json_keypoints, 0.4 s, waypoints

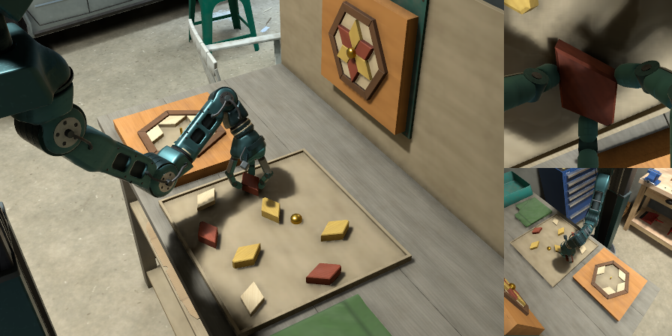R 540 127 40, 0 0 -100, -50 87 0, 50, tips 0 -34 152, 29 17 152, -28 16 152. Base. Camera 43 -1060 1098, 31 72 -62, 90 -43 -6
{"arm": {"points": [540.1, 127.7, 159.9, 557.1, 96.7, 39.9, 522.3, 157.8, 39.8], "thumb": [0.0, -34.0, 151.8], "index": [29.4, 17.0, 152.3], "middle": [-28.2, 16.3, 151.5]}, "base": [0.0, 0.0, 0.000]}

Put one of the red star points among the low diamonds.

{"arm": {"points": [539.1, 148.0, 209.4, 563.8, 139.9, 89.0, 544.1, 191.8, 94.4], "thumb": [0.0, -26.7, 149.7], "index": [18.0, 10.3, 148.7], "middle": [-18.7, 11.1, 148.3]}}
